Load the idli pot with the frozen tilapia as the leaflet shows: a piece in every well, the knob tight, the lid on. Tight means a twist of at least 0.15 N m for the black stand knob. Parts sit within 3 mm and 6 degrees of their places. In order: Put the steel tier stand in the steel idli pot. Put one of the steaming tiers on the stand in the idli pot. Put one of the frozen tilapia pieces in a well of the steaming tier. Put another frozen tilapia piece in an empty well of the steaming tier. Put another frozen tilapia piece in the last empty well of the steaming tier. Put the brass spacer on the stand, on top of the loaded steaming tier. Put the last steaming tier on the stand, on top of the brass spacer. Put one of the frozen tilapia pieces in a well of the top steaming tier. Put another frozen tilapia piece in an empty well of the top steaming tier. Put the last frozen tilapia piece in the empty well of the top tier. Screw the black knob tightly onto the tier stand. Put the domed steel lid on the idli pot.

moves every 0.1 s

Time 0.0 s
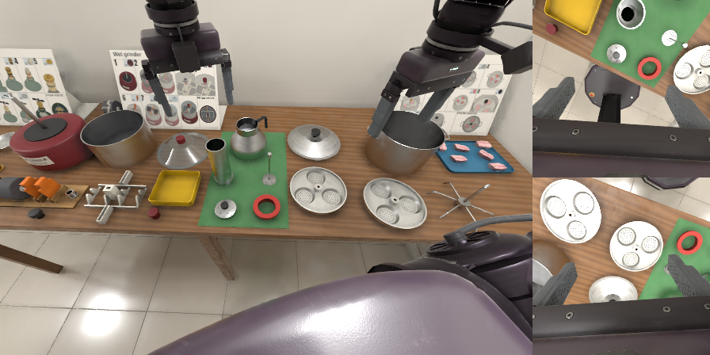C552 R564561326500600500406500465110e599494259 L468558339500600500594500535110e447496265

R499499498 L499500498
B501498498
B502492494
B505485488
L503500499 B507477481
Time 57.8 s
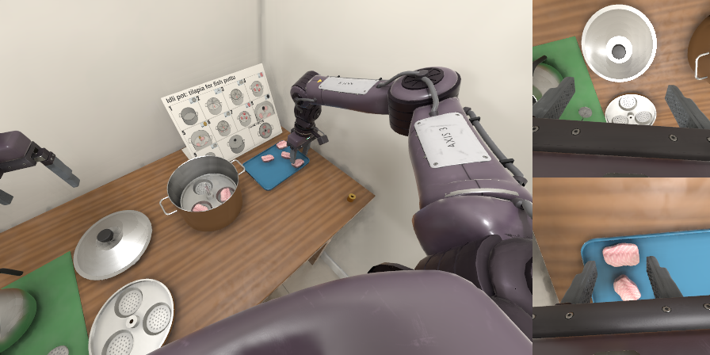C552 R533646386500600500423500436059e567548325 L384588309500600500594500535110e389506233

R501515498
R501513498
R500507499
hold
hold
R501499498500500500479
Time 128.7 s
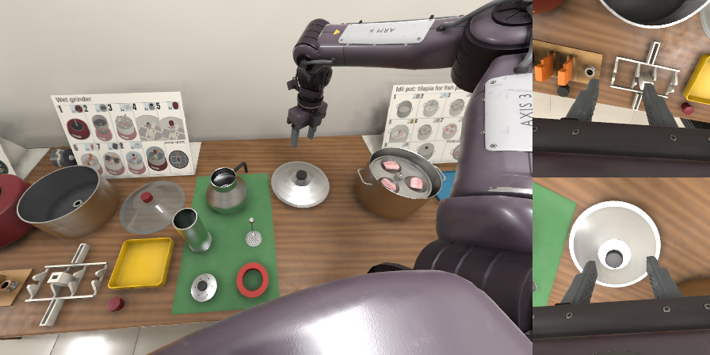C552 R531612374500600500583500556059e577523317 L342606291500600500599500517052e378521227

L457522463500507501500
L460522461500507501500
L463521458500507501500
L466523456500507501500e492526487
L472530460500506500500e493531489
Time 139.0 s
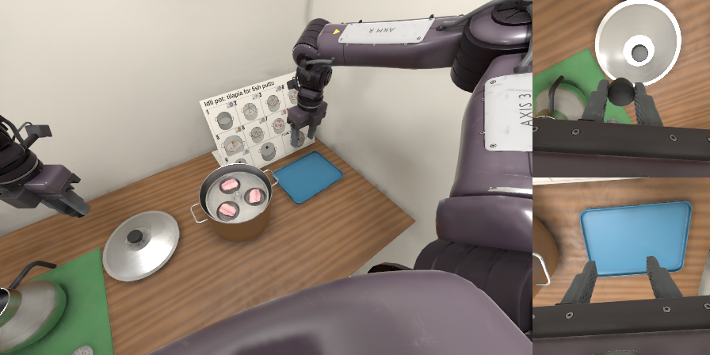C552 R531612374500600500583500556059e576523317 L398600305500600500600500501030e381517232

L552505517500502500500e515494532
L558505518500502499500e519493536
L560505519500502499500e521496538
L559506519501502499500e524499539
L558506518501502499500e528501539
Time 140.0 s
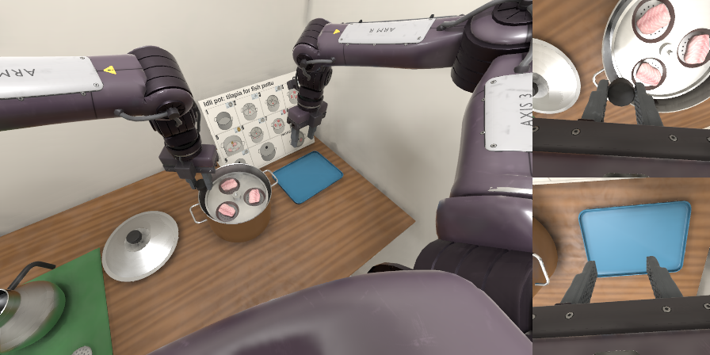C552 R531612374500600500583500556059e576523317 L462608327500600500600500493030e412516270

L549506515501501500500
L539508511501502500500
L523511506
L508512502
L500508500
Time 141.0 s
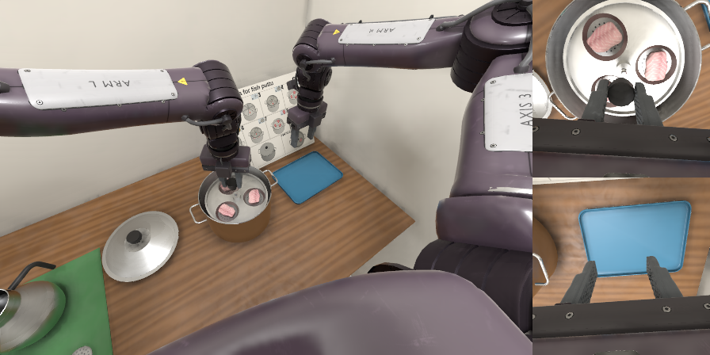C552 R530612374500600500583500556059e575523317 L477614332500600500600500491030e427521279

L502510501
L502515500
L501517499
L500514499
L499510499
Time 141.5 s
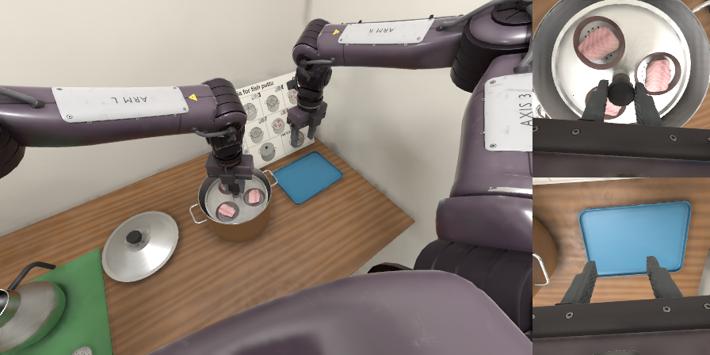C552 R530612374500600500583500556059e575523317 L478622332500600500600500491030e428526282

L499505498
hold
hold
L499500498500520500500e507493499
L500500498500542500500
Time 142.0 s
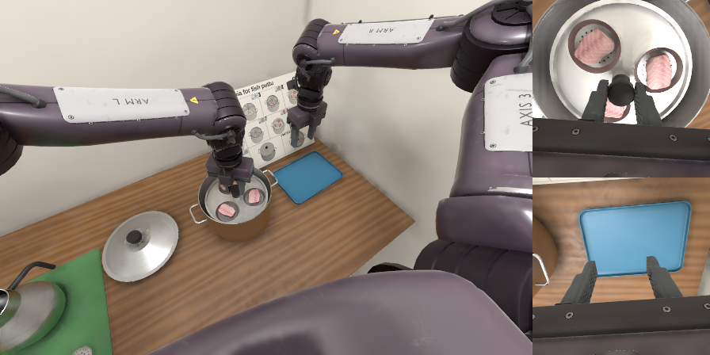C552 R530612374500600500583500556059e576523317 L478623332500600500595500470030e429525282

L500500498500551500500
L500500498500555500500e513486497
L500500498500556500500
L500500498500556500500
L499500498500556500500
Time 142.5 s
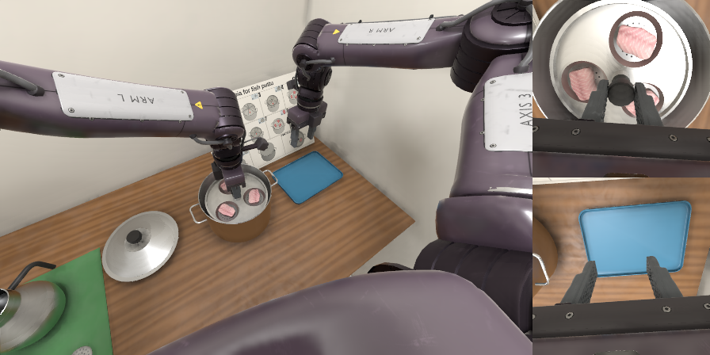C552 R530612374500600500583500556059e575523317 L478623332500600500531500405030e434517279

L499500497501557500500e505498500
L499500497501556500500e500504502
L499500498501556500500e502503502
L499500498501556500500e503501501
L499500498501556500500e502502501
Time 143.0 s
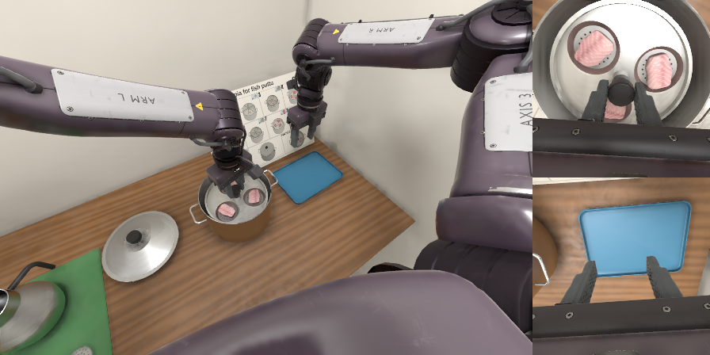C552 R530612374500600500583500556059e575523317 L478623332500600500423500437030e436515278

L499500498501556500500e501503502
L499500498501556500500e500503502
L498500498500557500500e499504502
L498500498500557500500e502502501
L498500498500556500500e503501501
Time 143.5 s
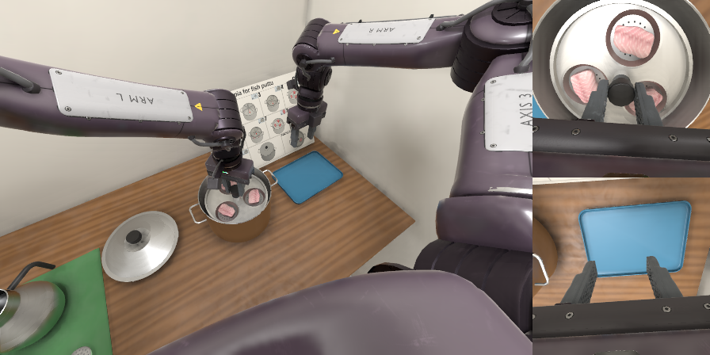C552 R530612374500600500583500556059e575523317 L478623332500600500408500540030e435515278

L498500499500556500500e502502502
L498500499500556500500e501503502
L499500499500556500500e501504502
L499500499500556500500e501504502
L499500499500556500500e502503502
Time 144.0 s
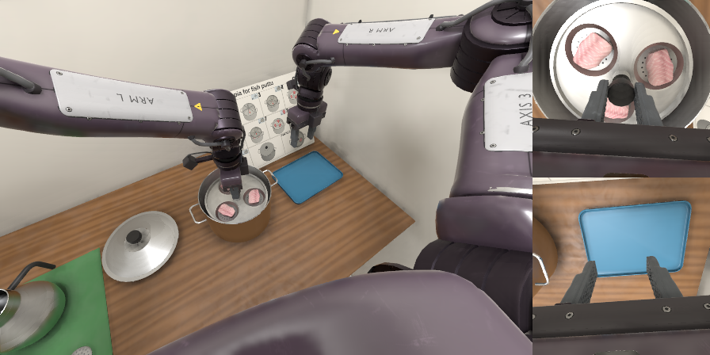C552 R530612374500600500583500556059e575523317 L478623332500600500492500600030e435516279

L499500499500556500500e502503502
L499500499500555500500e504501501
L499501499500547500500
L499501499500536500515
L499500499500520500513
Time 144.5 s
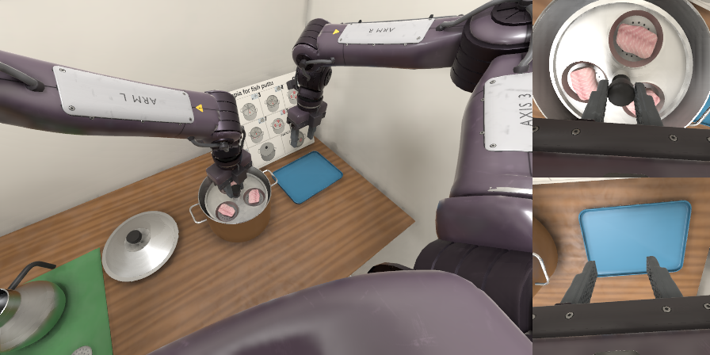C552 R530612374500600500583500556059e575523317 L478623332500600500570500571030e437514278

hold
hold
hold
hold
hold
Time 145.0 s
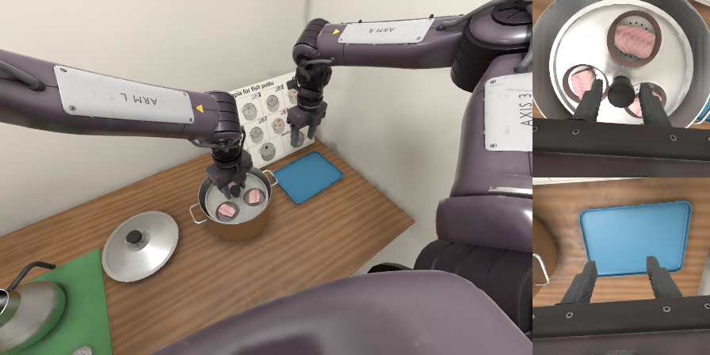C552 R530612374500600500583500556059e576523317 L478623332500600500572500570043e438513277

hold
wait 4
L498499498
hold
hold
hold
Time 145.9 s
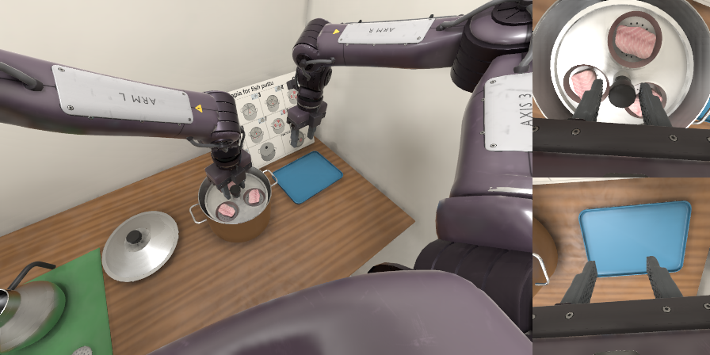C552 R530612374500600500583500556059e575523317 L477623332500600500571500570043e438513277

L500499498500480500500
L501498498500459500500
L500499498500450500500
L499499498500447500500
L499499498500446500500
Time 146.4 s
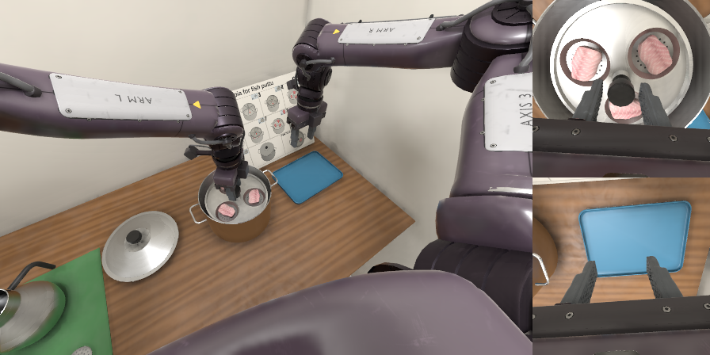C552 R530612374500600500583500556059e575523317 L478623332500600500508500600043e433519280

L499499498500445500500
L500500499500445500500
L500500499500445500500
L500499498500445500500
L499499498500445500500
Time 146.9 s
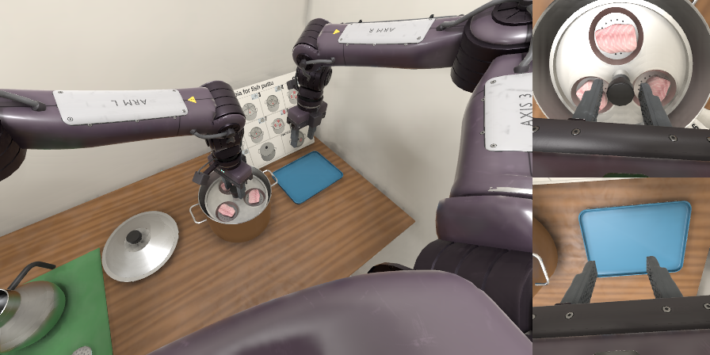C552 R530612374500600500583500556059e576523317 L478623332500600500423500563043e427528282

L499499499500445500500e499508502
L499500499500445500500e503501501
L500499498500445501500e504500501
L500499498500445500500e504502502
L500499498500445500500e502502501
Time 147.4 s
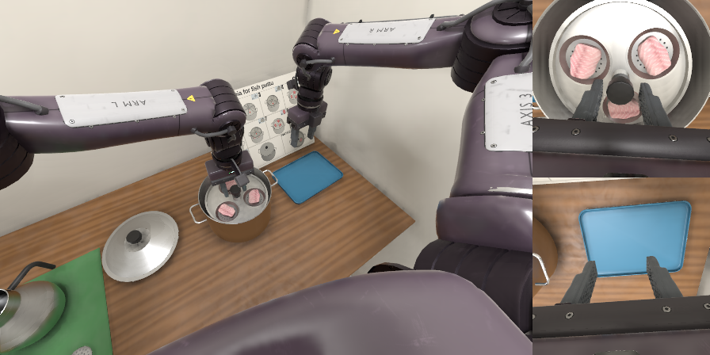C552 R530612374500600500583500556059e576523317 L478623332500600500412500453043e426530282

L499500498500445500500e503500501
L499500498500445500500e503501501
L499499499500445500500e502502501
L499499499500445500500e503500501
L500499498500445500500e502501501
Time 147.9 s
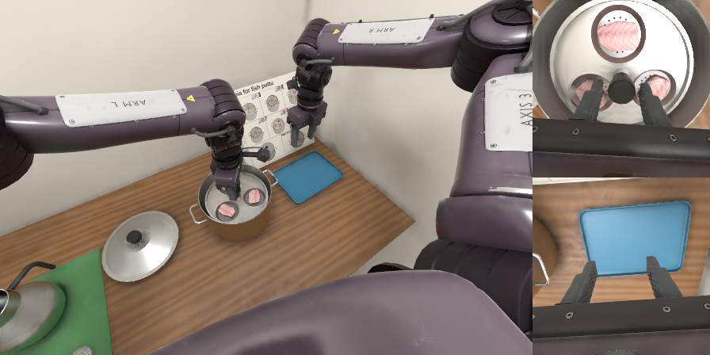C552 R530612374500600500583500556059e576523317 L478623332500600500498500400043e427529282

L500499498500445500500e502503501
L499499498500447500477e504500501
L499499498500454499500e502501501
L499500498500465499500
L499500498500481500500
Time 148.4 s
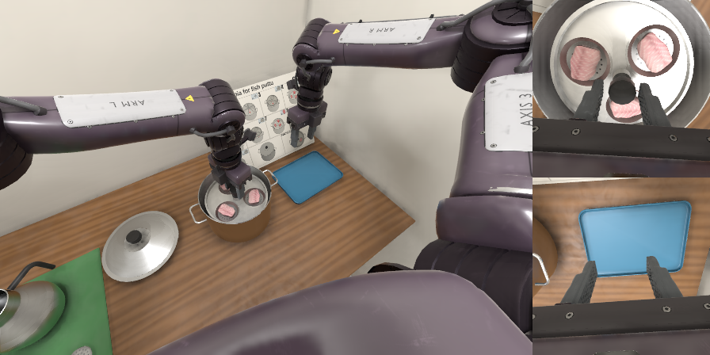C552 R530612374500600500583500556059e575523317 L478623332500600500574500433042e426530282

L500499499500494500500
L499499499500499500500
hold
hold
hold
L499500499500519500500
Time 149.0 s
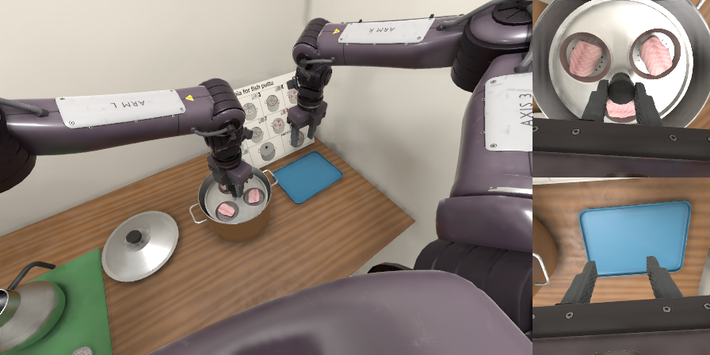C552 R530612374500600500583500556059e575523317 L478623332500600500581500442030e426531283

L499501499500539500500
L500501499501549500500e509488499
L500501499501553500500
L500501498500554500500
L500501498500553500500e512486497
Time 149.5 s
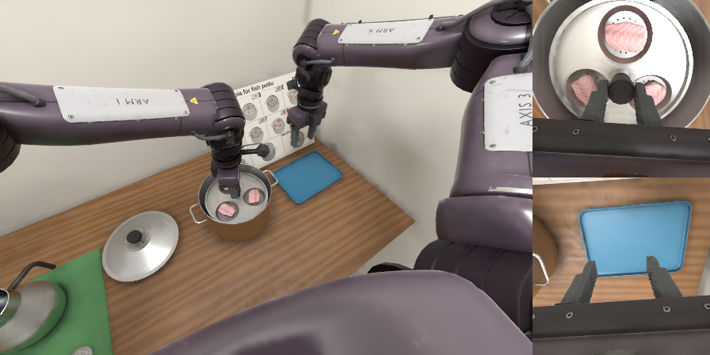C552 R531612374500600500583500556059e576523317 L478623332500600500505500400030e429524281

L500501498501553500500
L500501497501553500500
L500501497501553500500
L500501497501554500500
L500501496500554500500e508495499
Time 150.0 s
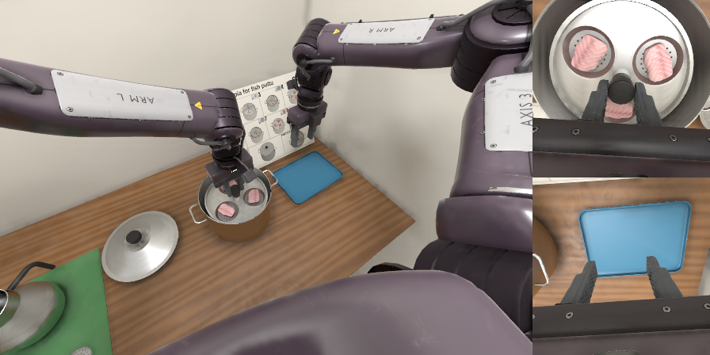C552 R530612374500600500583500556059e575523317 L478623332500600500412500453030e435516279

L500501496500554500500e503500501
L499501497500553500500e501503502
L499501497500553500500e500505502
L498501497500553500500e500504502
L498501497500553500500e502502501
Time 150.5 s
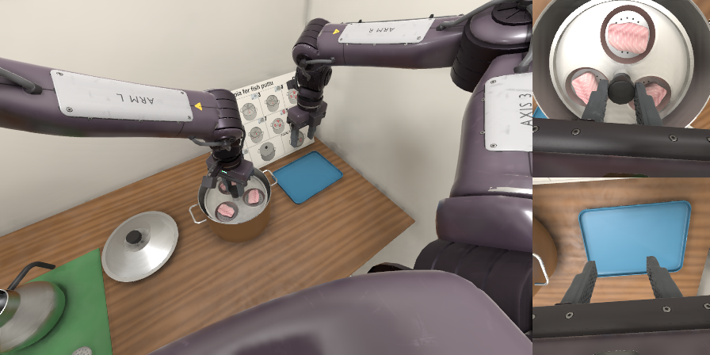C552 R530612374500600500583500556059e575523317 L478623332500600500414500551030e435516279

L498501497500553500500e503501501
L498501498500553500500e502503502
L498501498500553500500e501505503
L498501498500553500500e501504502
L497501498500553500500e503502502
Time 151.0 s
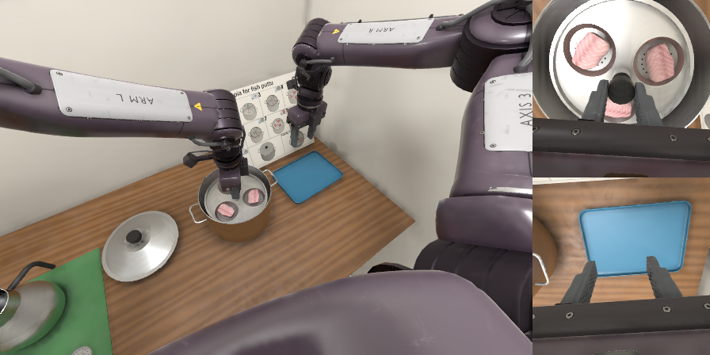C552 R530612374500600500583500556059e575523317 L478623332501600500500500600030e435516279

L497501499500553501500e504501501
L498502499500553501500
L498502499500552500500
L498501499501544500500
L498501500501534500514
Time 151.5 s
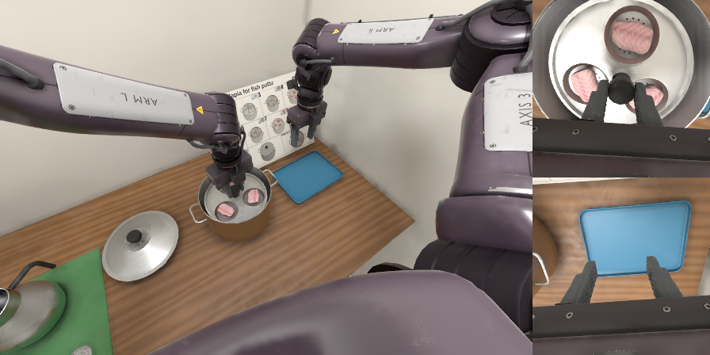C552 R530612374500600500583500556059e575523317 L478623332500600500580500560030e439512277

L499501500500519500513
hold
hold
hold
L500499498501500500500
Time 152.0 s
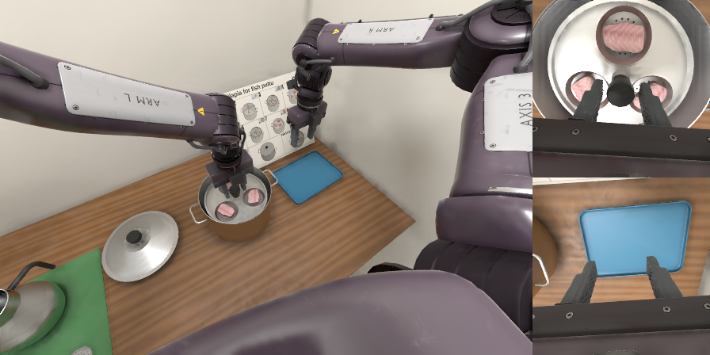C552 R530612374500600500583500556059e575523317 L478624332500600500586500551043e441511276

hold
L499499498
hold
hold
hold
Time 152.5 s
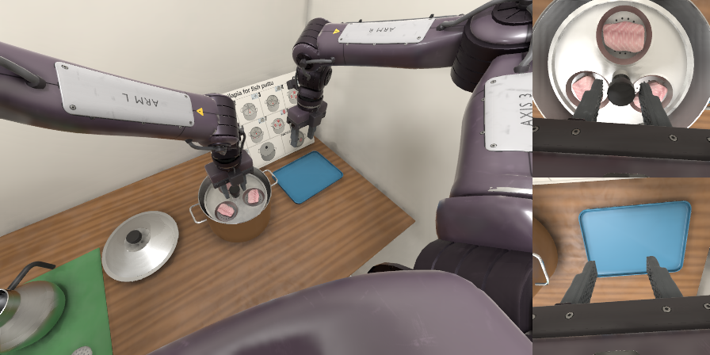C552 R530612374500600500583500556059e575523317 L478624332500600500586500551043e440511276

L500498498500479500500
L500497498500457500500
L499499499500448500500
L499500499500445500500
L499500498500444500500
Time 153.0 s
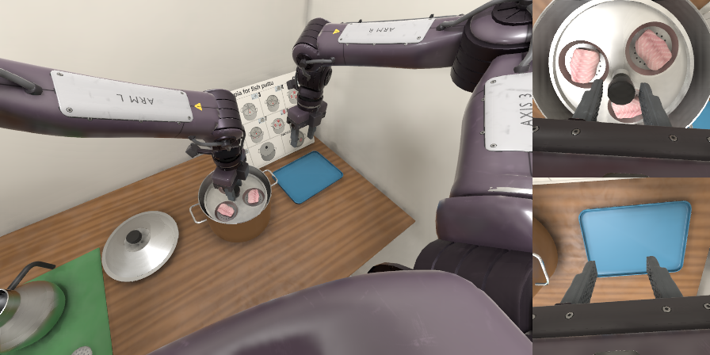C552 R530612374500600500583500556059e575523317 L478623332500600500517500599043e435516279

L499499499500443500500
L500499498500443500500
L500499498500443500500
L499499499500443500500
L499500498500443500500
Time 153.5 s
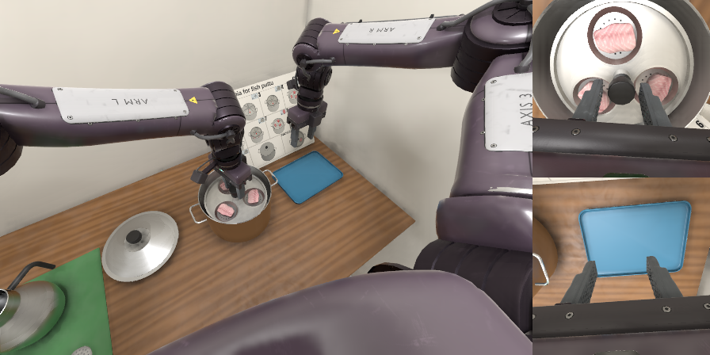C552 R530612374500600500583500556059e576523317 L478623332500600500420500559043e429525281

L500500498500444500500
L499499498500443500500e499510503
L499499498500443500500e501503501
L500499499500443500500e503501501
L500500498500443500500e503503502
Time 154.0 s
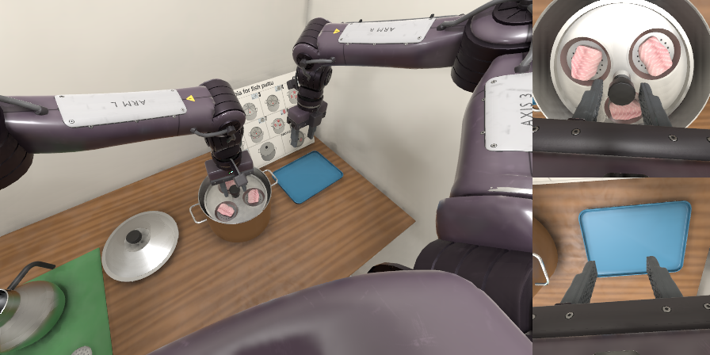C552 R530612374500600500583500556059e576523317 L478623332500600500411500455043e427530282

L499500498500443500500e501502501
L499499498500443500500e503500501
L499499499500443500500e504499501
L500499499500443500500e503504502
L500499498500443500500e502502501
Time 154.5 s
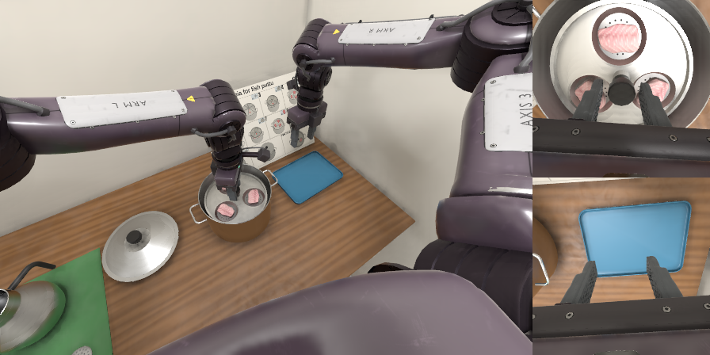C552 R530612374500600500583500556059e576523317 L478623332500600500489500401043e427530283

L499500498500443500500e503500501
L499499498500445500477e502502501
L499500498500453500500e503501501
L499500498500464500500e503498500
L500499498500480499500
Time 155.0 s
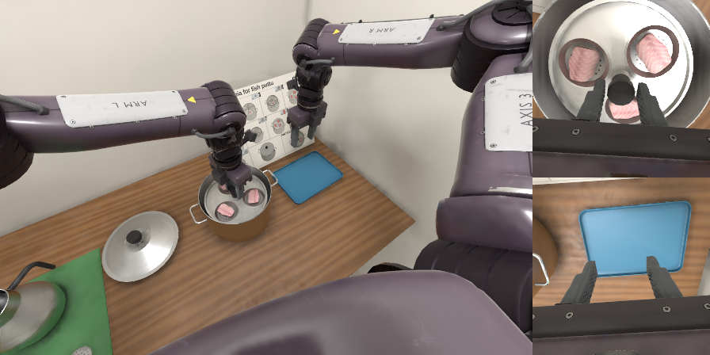C552 R530612374500600500583500556059e576523317 L477623332500600500576500435031e427529282

L500499499500493499500
L500499499500499500500
hold
hold
hold
L500500499500520500500
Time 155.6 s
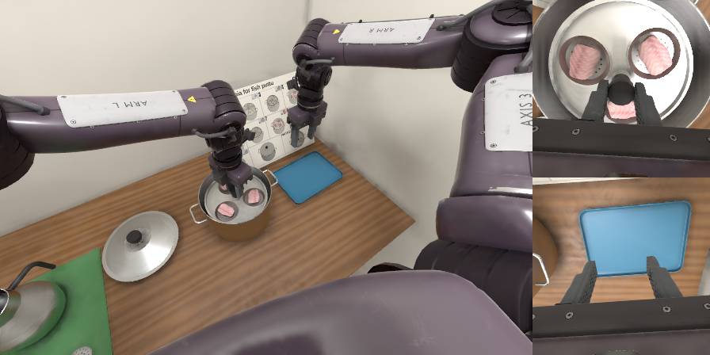C552 R531612374500600500583500556059e576523317 L478623332500600500575500434030e427530282

L500501499500540500500
L500501499500548500500e508488498
L500501498500552500500
L500501498500554500500
L500501498500553500500e511487497
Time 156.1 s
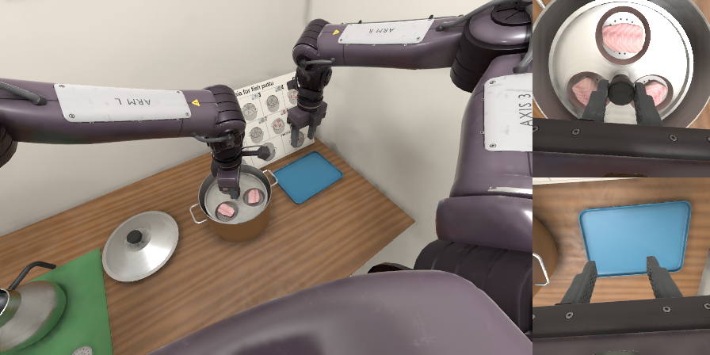C552 R531612374500600500583500556059e576523317 L478624332500600500489500401030e430523281

L500501498500553500500
L500501498500554500500
L500501498500554500500
L500501498500553500500e507496499
L500501498500553500500e503501501
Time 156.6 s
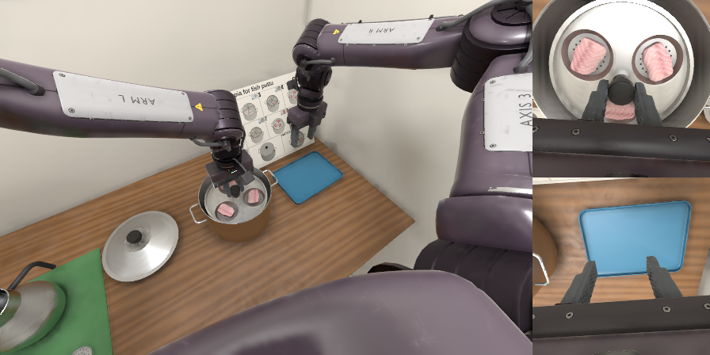C552 R530612374500600500583500556059e575523317 L478623332500600500409500458030e435516279

L500501498500553500500e502502501
L500501498500554500500e502502501
L500501498500554500500e502502501
L500501498500553500500e501503502
L499501498500553500500e501503502
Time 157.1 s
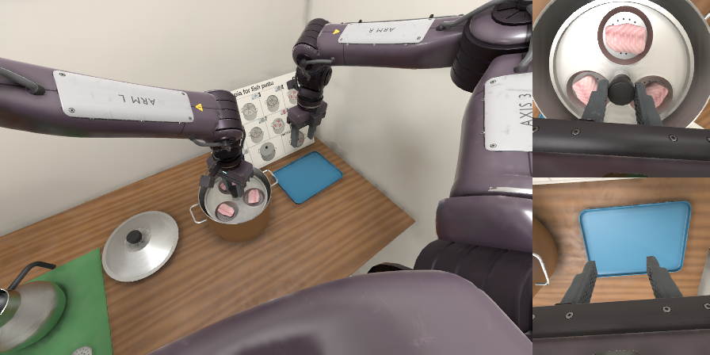C552 R530612374500600500583500556059e576523317 L478623332500600500412500548030e436516279

L499501498500553500500e501503502
L499501498500553500500e501504502
L499501498500553500500e502502501
L499501498500553500500e502502501
L499501498500553500500e501503502
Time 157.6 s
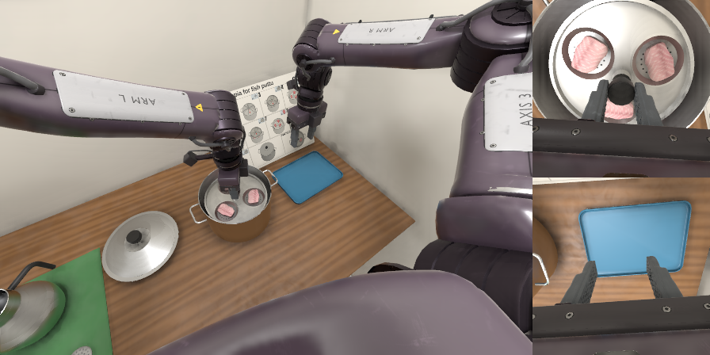C552 R530612374500600500583500556059e575523317 L478624332500600500506500600030e436516279

L499501498500553500500e500504502
L499501498500553500500
L499501498500552500500
L499501498500544500500
L499501498500534500515
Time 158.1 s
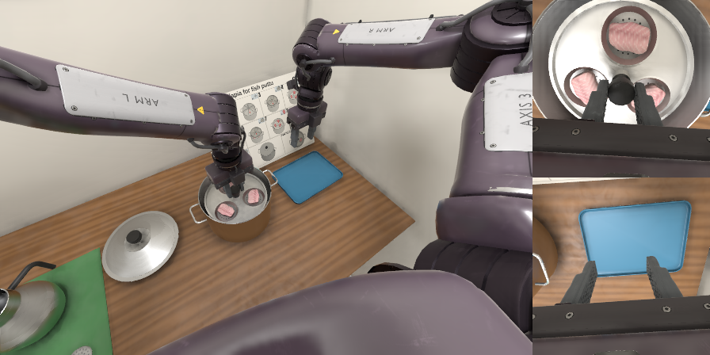C552 R530612374500600500583500556059e575523317 L477624332500600500584500555030e439513277

L499501498500519500513
hold
hold
L500500499
hold
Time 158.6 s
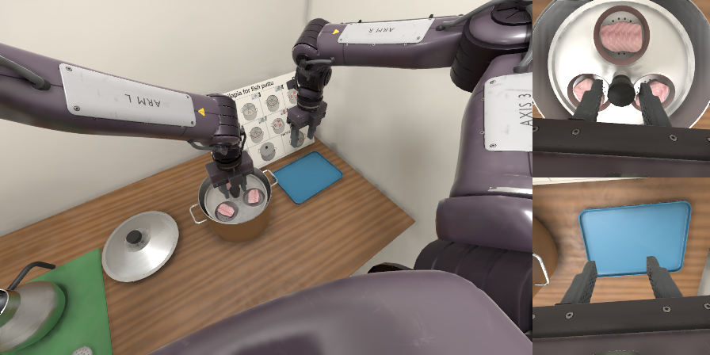C552 R530612374500600500583500556059e575523317 L478624332500600499589500546043e441512277

R500499498
hold
hold
hold
L499499498501481500500
L499498498501461500500
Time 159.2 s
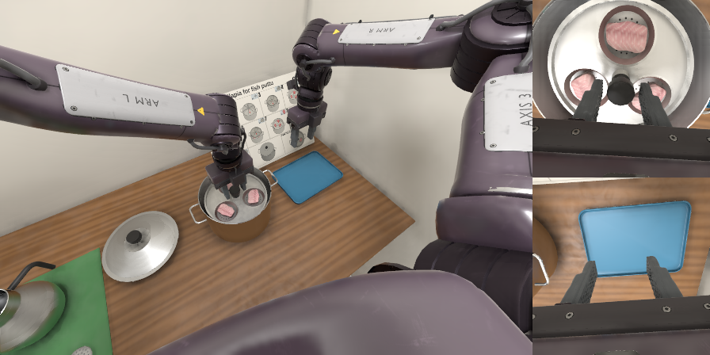C552 R530612374500600500583500556059e575523317 L478624332500600500578500563043e439512277

L499498499500452500500
L499499499500448500500
L499500498500447500500
L499499499500447500500
L499499498500447500500
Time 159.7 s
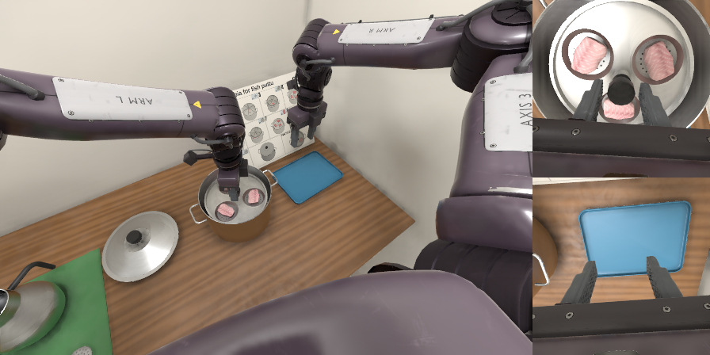C552 R530612374500600500583500556059e575523317 L478623332500600500488500599043e433520280

L499500498500447500500
L500500499500447500500
L500499499500447500500
L500499498500447500500
L499500498501447500500
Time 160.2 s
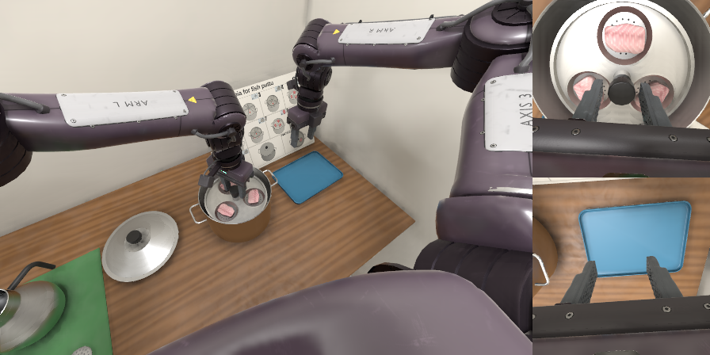C552 R530612374500600500583500556059e576523317 L478623332500600500409500541043e427528282

L499500498500447500500e499507502
L500499498500447500500e502502501
L500499498500447500500e503501501
L500500498500447500500e504500501
L499499499500447500500e503500501
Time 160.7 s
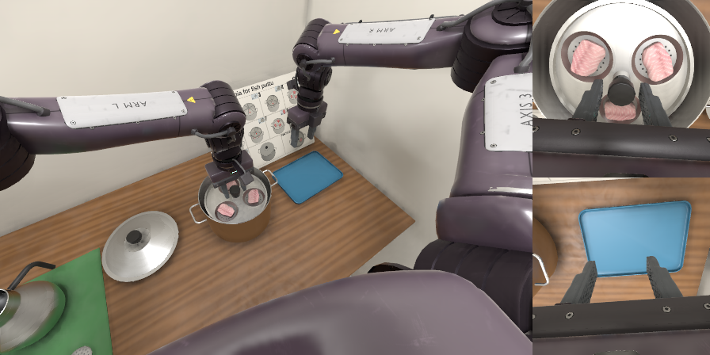C552 R531612374500600500583500556059e576523317 L478624332500600500418500443043e427530282

L499499499500447500500e502501501
L499499498500447500500e503501501
L500499498500447500500e502503501
L500499498500447500500e503501501
L499500498500447500500e502501501
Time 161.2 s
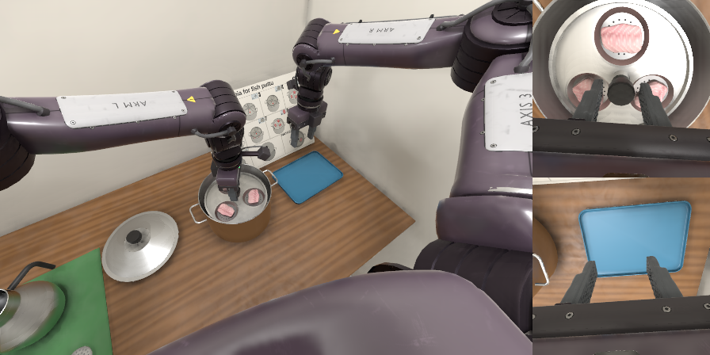C552 R531612374500600500583500556059e576523317 L478623332500600500496500400043e427530282

L499500498500447500500e502502501
L499499499500448500477e502503501
L499499499500456500500e503500501
L500499498500466499500e504498501
L500499498500481499500
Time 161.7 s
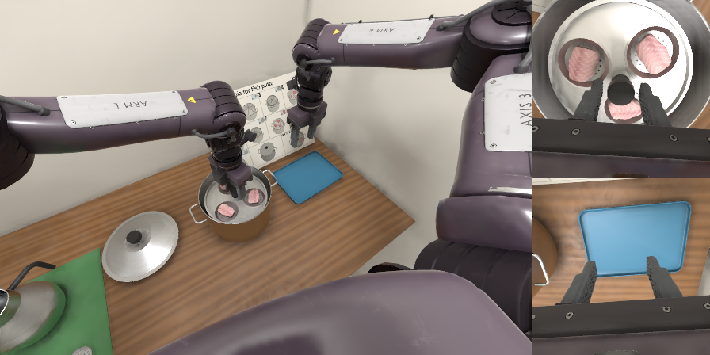C552 R530612374500600500583500556059e576523317 L478624332500600500575500434043e427530282

L499499498500494500500
hold
hold
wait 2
L499501498500520500500
L499501498500540500500
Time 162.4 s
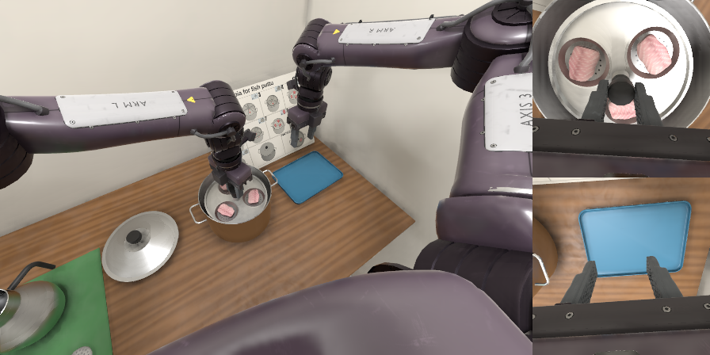C552 R530612374500600500583500556059e576523317 L478623332500600500570500428030e427529282

L499502498500548500500e510489499
L499502498501551500500
L499502498501553500500
L499502498500554500500e513486497
L499502498501554500500
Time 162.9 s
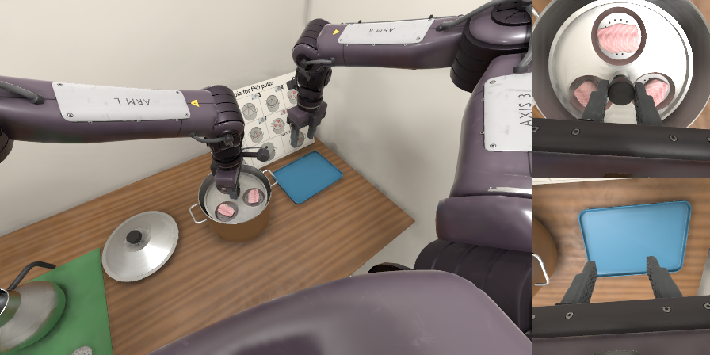C552 R530612374500600500583500556059e575523317 L478624332501600499479500402030e431521281

L499502498501554500500
L499502498501553500500
L499502498501553500500e508496500
L499502498501554500500e503501501
L499502498501554500500e501504502
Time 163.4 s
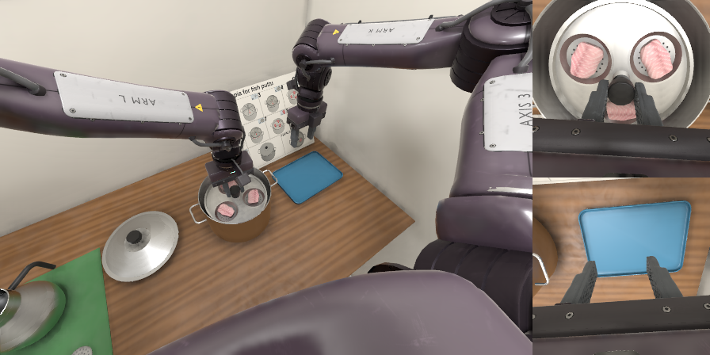C552 R530612374500600500583500556059e575523317 L477624332500600500405500467030e435516279

L499502498501553500500e499505502
L499502498500553500500e500504502
L499502498500554500500e502503502
L499502498500554500500e503502502
L499502498500553500500e502503502
